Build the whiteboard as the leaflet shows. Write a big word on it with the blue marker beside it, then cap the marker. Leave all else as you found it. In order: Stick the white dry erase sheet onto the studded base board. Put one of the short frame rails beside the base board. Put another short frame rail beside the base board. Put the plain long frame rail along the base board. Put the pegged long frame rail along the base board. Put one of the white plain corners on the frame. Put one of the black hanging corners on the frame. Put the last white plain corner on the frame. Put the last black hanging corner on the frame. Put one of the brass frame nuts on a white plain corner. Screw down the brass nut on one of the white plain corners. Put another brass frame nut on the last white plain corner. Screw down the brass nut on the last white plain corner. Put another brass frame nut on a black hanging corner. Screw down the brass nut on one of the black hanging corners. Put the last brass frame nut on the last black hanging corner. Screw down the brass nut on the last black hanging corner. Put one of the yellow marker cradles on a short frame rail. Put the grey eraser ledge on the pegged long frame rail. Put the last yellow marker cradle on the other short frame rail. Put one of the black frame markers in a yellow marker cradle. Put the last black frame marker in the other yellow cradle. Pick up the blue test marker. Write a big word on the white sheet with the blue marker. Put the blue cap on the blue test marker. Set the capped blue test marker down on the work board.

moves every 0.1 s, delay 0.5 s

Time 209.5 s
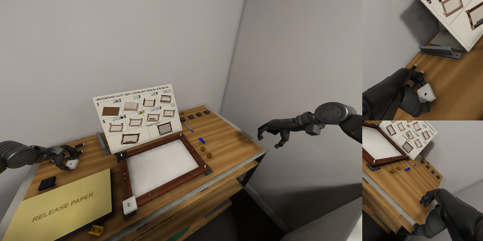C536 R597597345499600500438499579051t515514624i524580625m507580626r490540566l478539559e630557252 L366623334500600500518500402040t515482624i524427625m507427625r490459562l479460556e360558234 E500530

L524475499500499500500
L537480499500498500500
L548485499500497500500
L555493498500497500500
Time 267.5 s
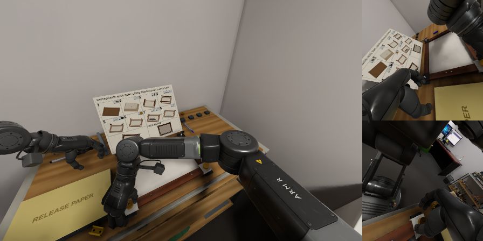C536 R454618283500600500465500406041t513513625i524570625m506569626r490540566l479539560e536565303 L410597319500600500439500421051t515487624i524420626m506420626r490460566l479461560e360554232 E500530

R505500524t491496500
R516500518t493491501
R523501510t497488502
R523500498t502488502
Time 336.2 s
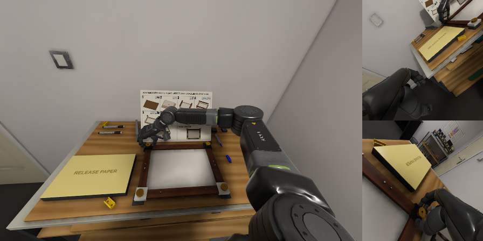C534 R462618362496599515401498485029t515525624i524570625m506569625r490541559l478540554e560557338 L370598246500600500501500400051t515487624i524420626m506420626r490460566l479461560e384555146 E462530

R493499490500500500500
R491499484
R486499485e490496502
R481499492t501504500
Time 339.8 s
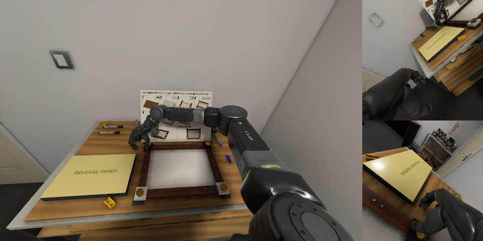C534 R451618360500600499401500485032t524522625i524570625m507569625r490540566l479539559e546560341 L370598246500600500501500400051t515487624i524420626m506420626r490460566l479461560e385555147 E462530

R509500479t502489502
R497499478t505493501
R487499485t505497501
R481499493t505501500
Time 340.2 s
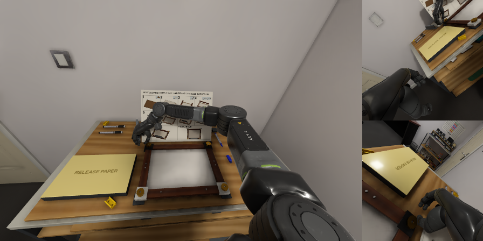C534 R455618365499600500401499485020t513534622i524570625m507569625r490540566l479539559e549559340 L371598246500600500501500400051t515487624i524420626m506420626r490460566l479461560e385555146 E462530

R481499505t504504500
R485499514t501509499
R495499521t497510499
R505499524t492509499e494500501
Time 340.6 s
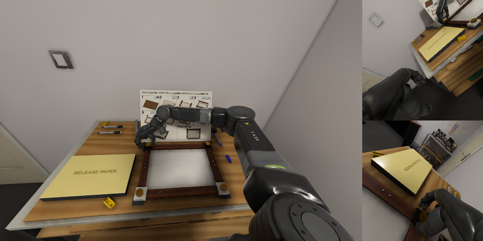C534 R458618358499600500401499485036t510519624i524570625m507569625r490540566l479539559e554559339 L370598246500600500501500400051t515487624i524420626m506420626r490460566l479461560e384555146 E462530

R516501519t490502500
R524502510t490496501
R526502498t492491502
R523502488t496486503
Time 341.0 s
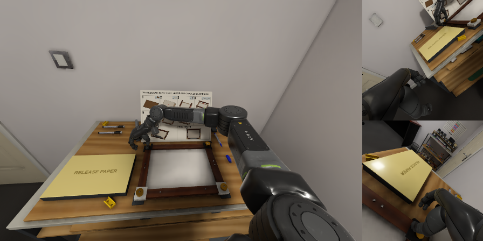C534 R451618359500600499401500485034t525521624i524570625m507569625r490540566l479539559e546560341 L370598246500600500501500400051t515487624i524420626m506420626r490460566l479461560e385555147 E462530

R517501488t501486503
R511500494t505491502
Rt505498500
R502500501t504502499
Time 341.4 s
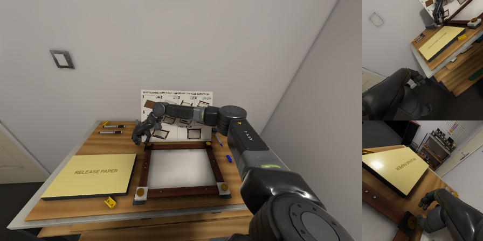C534 R455618365499600500401499485019t514536622i524570625m507569625r490540566l479539559e549559340 L371598246500600500501500400051t515487624i524420626m506420626r490460566l479461560e385555146 E462530

Rt503504499
hold
Rm499501500
R500499499
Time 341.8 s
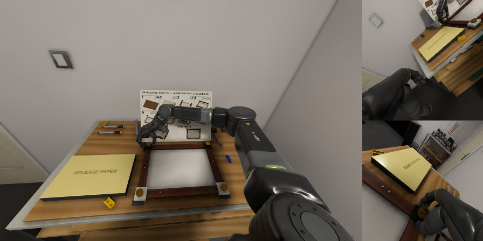C534 R461618362499600500401499485034t510521625i524570625m507569625r490540566l479539559e556559339 L370598246500600500501500400051t515487624i524420626m506420626r490460566l479461560e384555146 E462530

R497499499
R494498494
R492498486
R489499484m501500500
R483499489
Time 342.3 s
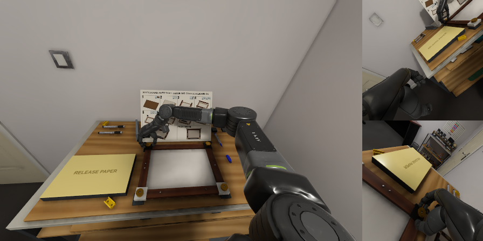C534 R461618362499600500401499485031t515523624i524570625m507569625r490540566l479539559e556559339 L370598246500600500501500400051t515487624i524420626m506420626r490460566l479461560e385555146 E462530

R480499498t501504500e479497503
R481499509t500507499
R489499518t498508499
R500499523t494506499
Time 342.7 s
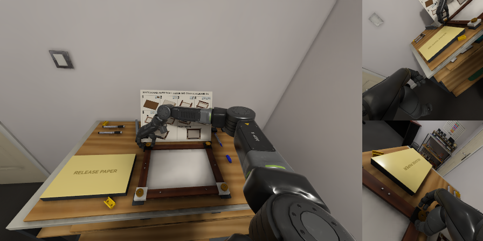C534 R459618359500600500401500485033t515522624i524570625m506570625r490540566l479539559e555559339 L370598246500600500501500400051t515487624i524420626m506420626r490460566l479461560e385555146 E462530

R511500521t492501500
R521501514t493497501
R524501503t495493501
R523501491t498490502
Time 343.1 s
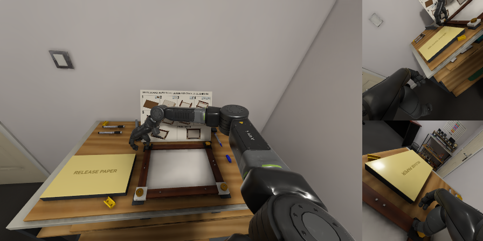C534 R451618359500600499401500485031t521524624i524570625m507570625r490540566l479539559e547559341 L370598246500600500501500400051t515487624i524420626m506420626r490460566l479461560e385555146 E462530

R514500482t501489502
R504500478t505492502
R492499482t505496501e496495501
R483499488t505500500
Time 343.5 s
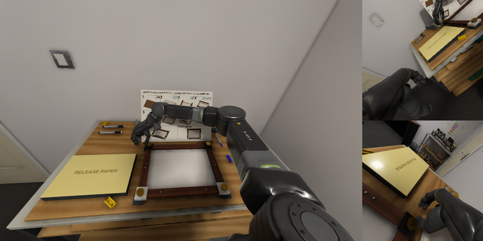C534 R455618365499600500401499485022t512533623i524570625m507570625r490540566l479539559e551560340 L371598246500600500501500400051t515487624i524420626m506420626r490460566l479461560e385555146 E462530

R480499498t504503499
R482499509t503507499
R489499518t499510499
R499499523t495510499
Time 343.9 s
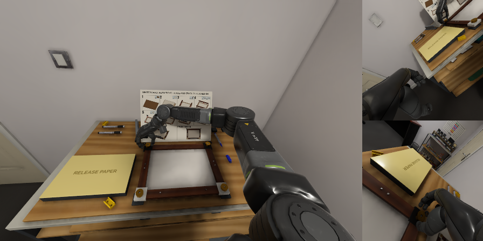C534 R459618359499600500401499485035t510520625i524570625m507570625r490540566l479539559e555559339 L370598246500600500501500400051t515487624i524420626m506420626r490460566l479461560e384555146 E462530

R511500522
R521501516t489499500
R525501505t490494501
R524501492t492487502
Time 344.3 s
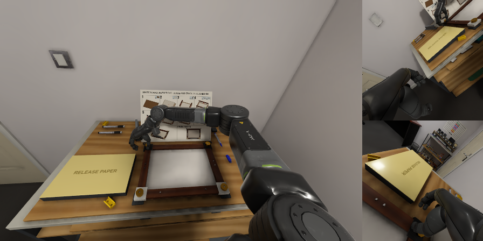C534 R452618358500600499401500485038t521516625i524570625m507570625r490540566l479539559e548559340 L370598246500600500501500400051t515487624i524420626m506420626r490460566l479461560e385555146 E462530

R517501484t498483503e517495498
R508503478t503479504
R497505479t506478505
R487506485t515483505
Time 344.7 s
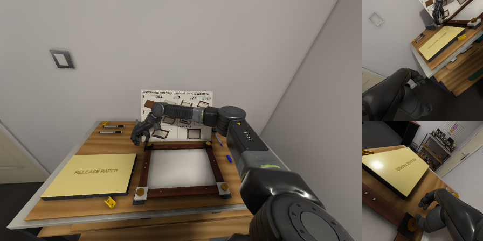C534 R454617365499600500401499485019t518536622i524570625m507570625r490540566l479539559e549560340 L371598246500600500501500400051t515487624i524420626m506420626r490460566l479461560e385555146 E462530

R483506494t521489504
R484506504498500499500t526497504
R491506512t527506503
R500506516t527514502
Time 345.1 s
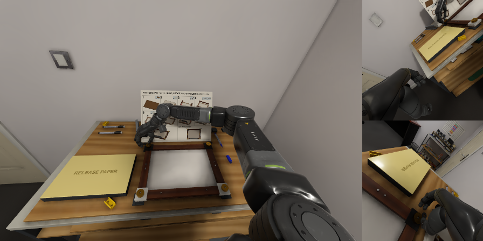C534 R458617359498600501401499485028t498527621i524570625m507570625r490540566l479539559e554558339 L370598246500600500501500400051t515487624i524420626m506420626r490460566l479461560e385555146 E462530

R510507514t523520500
R518508509t517522499
R522508500t511521497
R520508488t508516497e523500498
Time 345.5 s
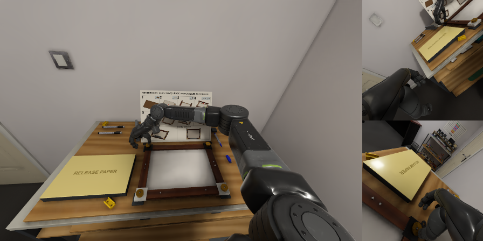C534 R451617360500600501401500484050t504504624i524570625m507570625r490540566l479539559e546559340 L370598246500600500501500400051t515487624i524420626m506420626r490460566l479461560e384555146 E462530

R517508484t507510498e521499498
R514507487t510504499
R510507491t513500501
R506507494t512496502
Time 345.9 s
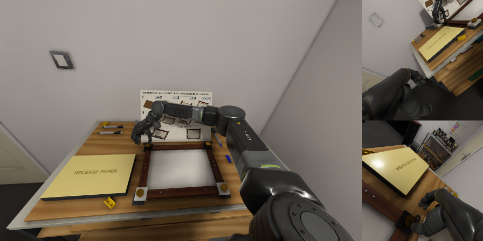C534 R455616366500600501401501484035t522520625i524570625m507570625r490540566l479539559e549560340 L370598246500600500501500400051t515487624i524420626m506420626r490460566l479461560e384555146 E462530

R504508497t509493502
Rt509490502
Rt508488503
Rt502491503i500498500m500497500
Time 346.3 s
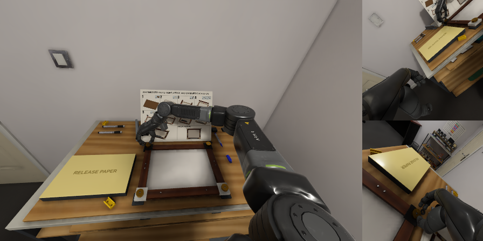C534 R461616362499600501401500484020t517534622i524570625m507570625r490540566l479539559e556558339 L370598246500600500501500400051t515487624i524420626m506420626r490460566l479461560e385555146 E462530

Rt498491502i500496500m500495500
Rt497492502
Ri500496500m500495500
Ri500496500
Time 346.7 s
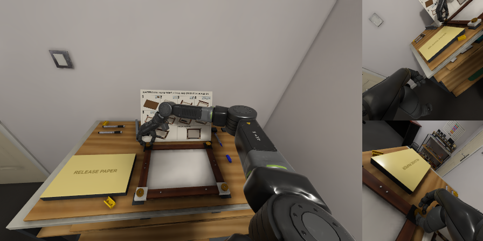C534 R461616363499600501401499485021t518534622i524570625m507570625r490540566l479539559e556558339 L370598246500600500501500400051t515487624i524420626m506420626r490460566l479461560e385555146 E462530

Rt501498501i499499500m500498499
Rt502511497i499493498m499492497r500501498l500501498
Rt504525490i498486495m499486493r500500497l501500497
Rt505532485i498482493m499482492l501500497
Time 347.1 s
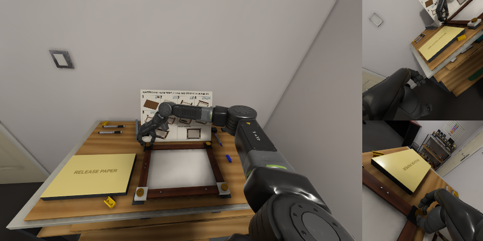C534 R461616362499600500401499484017t515534622i524566625m507566625r490540566l479539559e556558340 L370598246500600500501500400051t515487624i524420626m506420626r490460566l479461560e385555147 E462530

Rt504530485i498485494m499483491r500500497l501501497
R503508500499502499500t504526488i498489496m499485493r500500497l501500498
R503508499499514499500t503520491i498492497m499487494l500500498e506493499
R503508499500526499500t502514495i498495498m499491496r500500497l500500498e511486498
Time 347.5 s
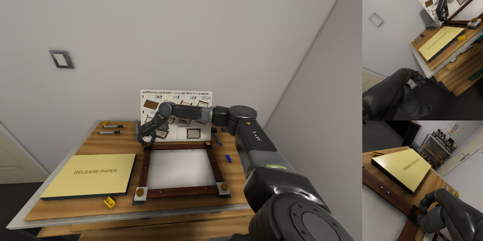C534 R461616362499600500401499485012t515536622i523562624m506562625r490540565l479539558e556558340 L370598246500600500501500400051t515487624i524420626m506420626r490460566l479461560e384555146 E462530

R503508500500533500500t502508497i499498499m500494497l500500498e510485498
R503509500499535500500t503502500i499501501m500496499r500501497l500501498
R503509500499535499500t504500500i500503501m500498499l500501498e504499499
R503509500499536499500t506501500i500502501m500497499e500513500
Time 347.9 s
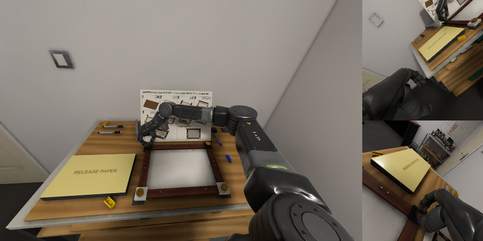C534 R461616362499600500401499488009t515537622i524559624m506562625r490540561l479540555e556558340 L370598246500600500501500400051t515487624i524420626m506420626r490460566l479461560e384555146 E462530

R503509500499541499500t506501500r499501499l500501499e494526501
R502508499499548499500t506499501i500502501m500498500r499501500l500501501e484526503
R502508499500552499500r499501502l500500502e472517504
R503508500500553499500t505500501i500502501m499496499r500500503l500499503e462509504
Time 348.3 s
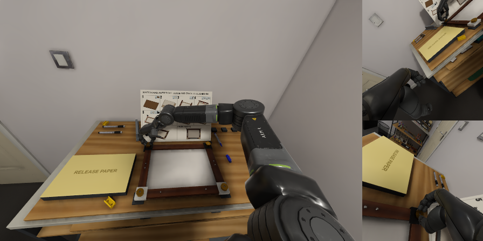C534 R461616362499600500405499532010t509536622i523559624m507563625r491541558l479540553e559552339 L370598246500600500501500400051t515487624i524420626m506420626r490460566l479461560e384555147 E462530

R503508501500541499500m499495499
R502508500500523499500r500499502l501499502
hold
R502508499499503499500t506501501i500499500r500500501
